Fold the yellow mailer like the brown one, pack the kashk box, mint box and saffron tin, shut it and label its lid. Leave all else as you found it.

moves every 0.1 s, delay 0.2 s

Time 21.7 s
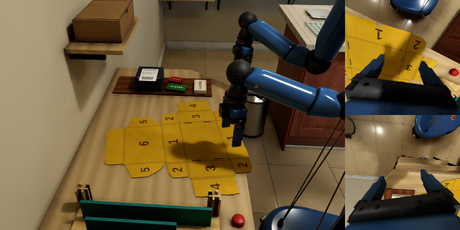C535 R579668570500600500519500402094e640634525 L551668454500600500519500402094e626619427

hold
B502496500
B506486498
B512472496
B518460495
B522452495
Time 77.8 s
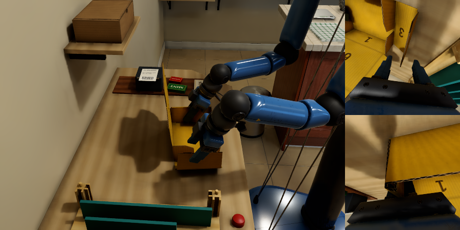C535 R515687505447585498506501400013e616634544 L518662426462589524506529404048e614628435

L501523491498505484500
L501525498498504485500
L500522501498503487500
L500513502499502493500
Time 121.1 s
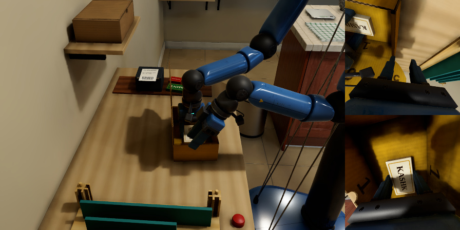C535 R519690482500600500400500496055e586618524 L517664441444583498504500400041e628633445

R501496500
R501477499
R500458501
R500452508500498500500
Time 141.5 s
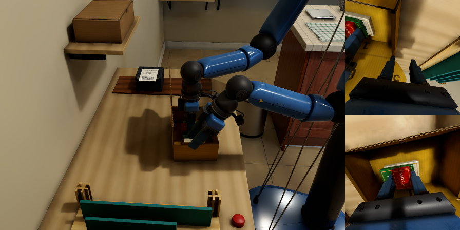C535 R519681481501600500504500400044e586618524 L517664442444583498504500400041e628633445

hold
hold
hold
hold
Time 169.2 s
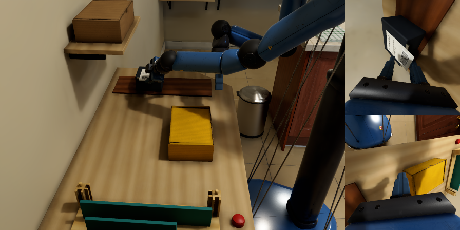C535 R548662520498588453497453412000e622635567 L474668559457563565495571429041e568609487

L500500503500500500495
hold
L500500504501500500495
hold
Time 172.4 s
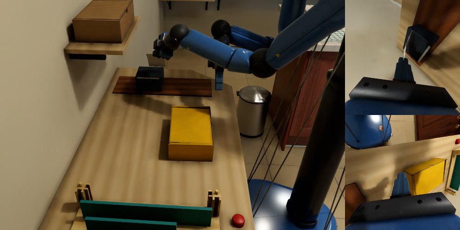C535 R548662520499588453497453412000e622635567 L483643563457562565495571429000e578616486

L519501453503500500500
L521501448503499500500
L521501449503499500500
L520501450503500499500
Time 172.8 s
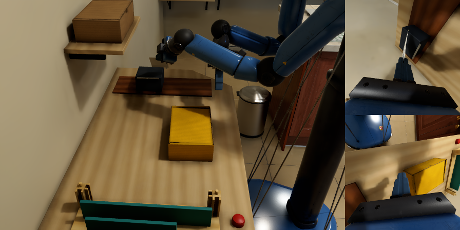C535 R548662520499588453497453412000e622635567 L488644551457561567495573431000e584623478

L520501451503500499500
L520501451503500500500
R491499497 L520502450503499500500
R476497490 L520501449503499500500
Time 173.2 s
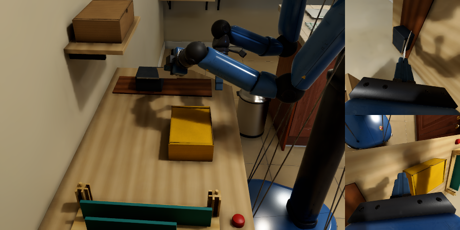C535 R548662520499588453497453412000e622635567 L498644528457558569497576435000e597630466

R464497484 L520501449503500500500
R460497483 L519502449503500499500
R461496485 L519502449503499499500
R465496486 L520501450503499500500
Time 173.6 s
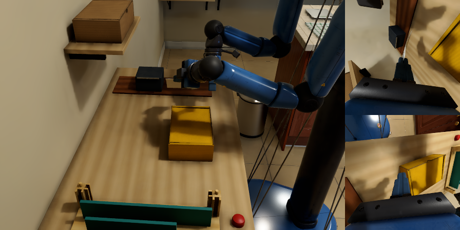C535 R539661516499588453497453412000e612635564 L507644506456554572497579438000e609634459

R472497489 L518501458502500500500
R481497492 L513501471501500500500
R489498495 L508500480501500500500
R495499498 L506500484
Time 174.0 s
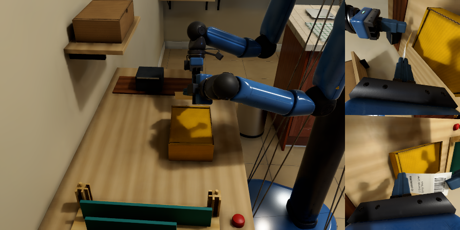C535 R523660509499588453497453412000e597633559 L515645485456552573498581442000e617635457

L505501488
hold
L501500499
hold
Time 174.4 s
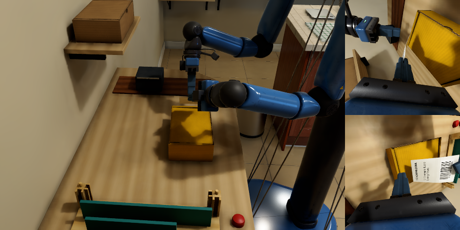C535 R520660508499588453497453412000e594632558 L518645477456551574498582442000e619635456

hold
L499512499
L499524498
L500529495501499500500
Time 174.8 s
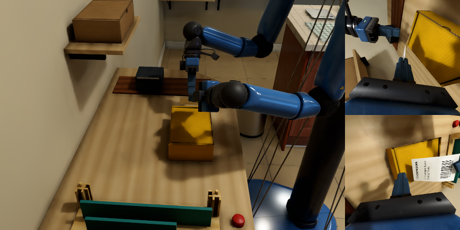C535 R520660508498588453497453412000e594632558 L519645477456551574498582442000e619635456

L500529492500499500500
L500527490497500500500
R500501497 L500524489494500500500
R499506482 L499520490492500500500
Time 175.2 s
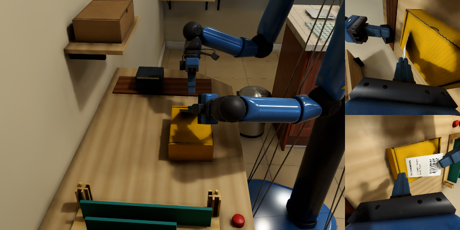C535 R520660508498588453497453412000e594632558 L518657475455551574498582443000e620635456

R498511465 L500516492491500500500
R498515457 L500512494492500500500
R499519459 L500509495493500500500
R499521473 L500506497
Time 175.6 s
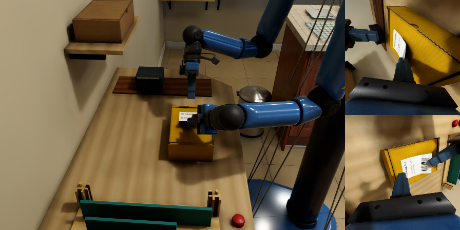C535 R520662500499588453497453412000e592631556 L518666471456558568498575434000e620635456

R499522489 L501505499497499499512
R499514497 L500504498491499499500
L500503497485500500524
L500501495482500500500
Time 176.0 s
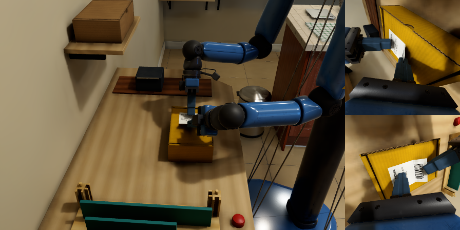C535 R519671488499588453497453412000e590630552 L518668470455561565497571430000e620635456

L499498490483500499500
R500503501501500500500 L500499484489503494500
L499500481496507489500
L498500479499508487500
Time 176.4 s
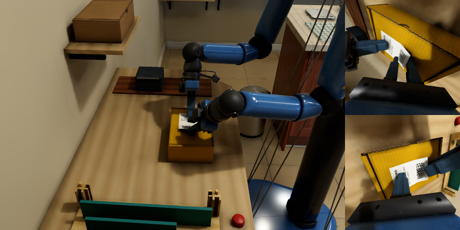C535 R519672487498588453497453412000e590630552 L518668468455575548497553415025e621635457

L498502480500507487495
L499508482505505492500
R500502500 L500513485510502497500
R500502492 L500511491507500499500
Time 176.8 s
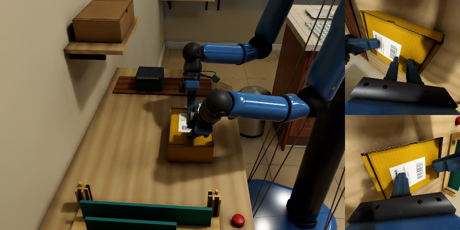C535 R519672487498588453497453412000e591630552 L518669459475583550497551414025e608633453

R500503484 L501508495501499499495
R499503478
R498503476 L500507500500500499497
R499503475
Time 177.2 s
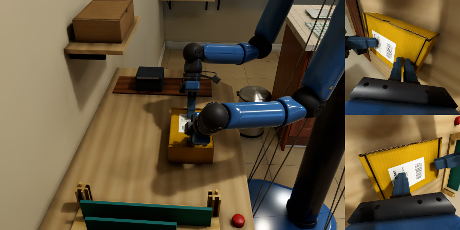C535 R519672485498588453497453412000e589630550 L518671455477578558497559419012e605632450

R499503476 L499506503500500500497
R499503477
R499503477
R498503477 L500504503
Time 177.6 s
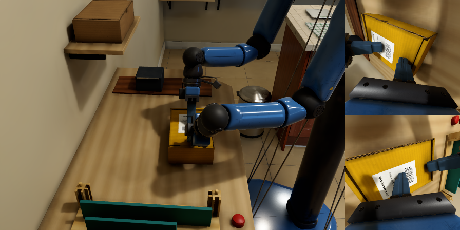C535 R519672475498589454497454411000e586628546 L518671454477579558497559419000e605632450

R499503478
R499503485
hold
hold
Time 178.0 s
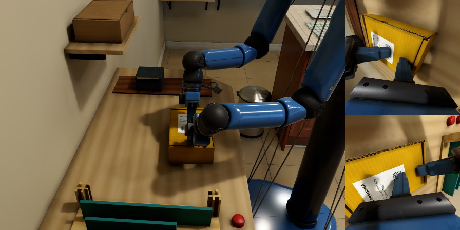C535 R519672467498589454497454411000e584625541 L518671454477579557497558419000e605632450

hold
R501486506 L500487496
R502470515499500499540 L502471489500500500540
R506468526499500500540 L507462484500500502540
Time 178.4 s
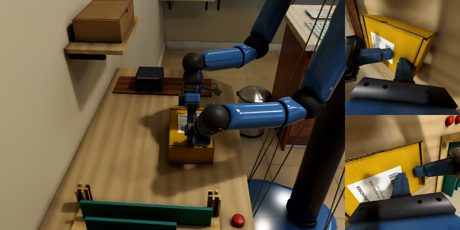C535 R518672465498589454497454411000e583625540 L518672454477579558497558419000e605632450

R511473535500500500540 L514462483500500504540
R515477540500500500540 L518464482499500506540
R516479541500500500540 L519467483498500507540
R516481541500499500540 L515474487498500508540
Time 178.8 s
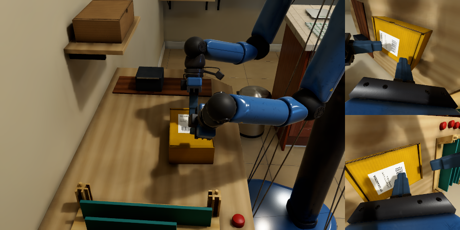C535 R521660475498588453497453412000e587628546 L521657447475578557496558419004e605632448

R514482540501499499540 L510483490499500507540
R513484538501500499540 L504492495499500504540
R512486533500500500539 L500498499500500501533
R509489526
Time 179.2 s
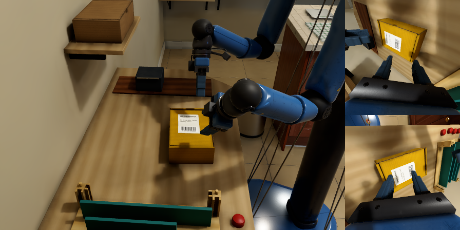C535 R528651493498588453497453412055e594631554 L528645441466576555489555417061e609633448

R506492518 L500500500
R503496509
hold
hold
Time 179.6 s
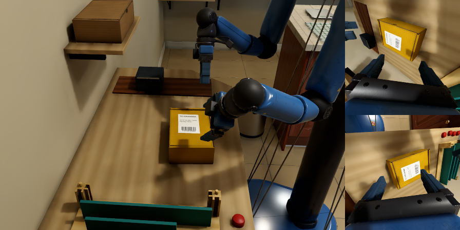C535 R532646505498588453497453412094e598633558 L528645441466576555489555417094e609633448

R500500500
hold
hold
hold
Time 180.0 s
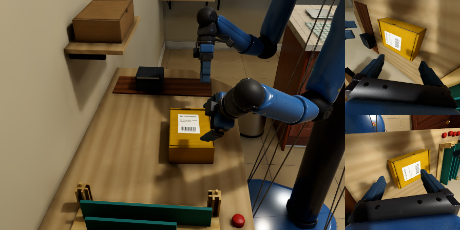C535 R532646505498588453497453412094e598633558 L528645441466576555489555417094e609633448

hold
hold
hold
hold
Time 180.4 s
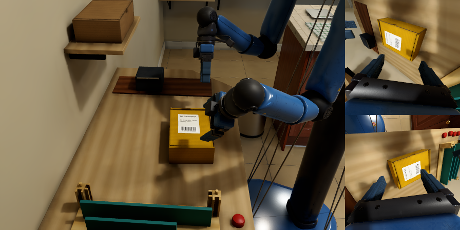C535 R532646505498588453497453412094e598633558 L528645441466576555489555417094e609633448

hold
hold
hold
hold
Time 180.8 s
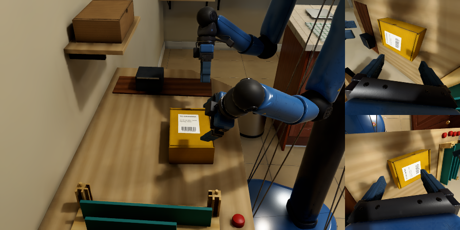C535 R532646505498588453497453412094e598633558 L528645441466576555489555417094e609633448

done
